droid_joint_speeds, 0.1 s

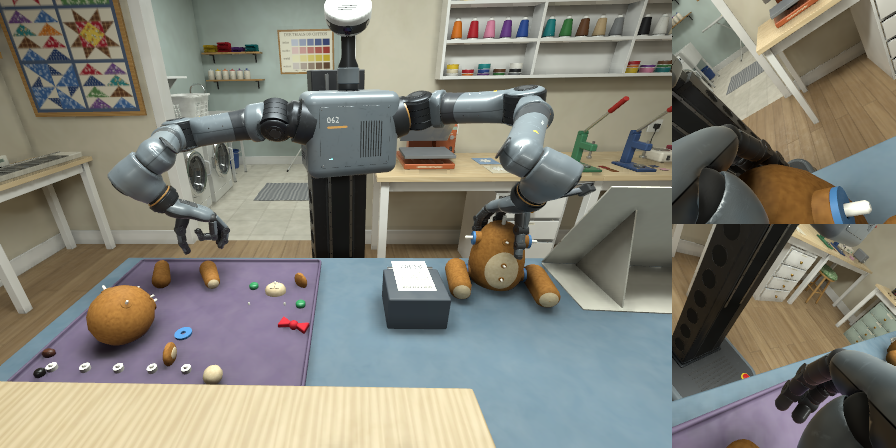R joints -40 76 37 117 120 -96 -96, 297 -443 91, 1 0 -100, -26 97 0, 60, tips 17 8 123, 27 85 125, 6 85 125, -13 40 66. L joints 82 60 -83 90 121 -108 -134, 507 245 112, -2 4 -100, 100 -3 -2, 95, tips 11 10 122, 28 -99 125, 6 -103 125, -17 -98 121. Torso joints 623. Base. Camera 1068 -289 469, -88 21 -42, 24 97 -2

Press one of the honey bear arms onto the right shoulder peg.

[0.02, 0.02, -0.02, -0.01, -0.01, 0.00, 0.00, 0.37, 0.000, 0.000, 0.000, 0.000, 0.000, 0.000, 0.000, 0.000, 0.000, 0.000, 0.000, 0.000, 0.00, -0.01, 0.00, 0.00, 0.00, 0.00, 0.00, 0.17, 0.000, 0.000, 0.000, 0.000, 0.000, 0.000, 0.000, 0.000, 0.000, 0.000, 0.000, 0.000, 0.000, 0.000, 0.000, 0.00]
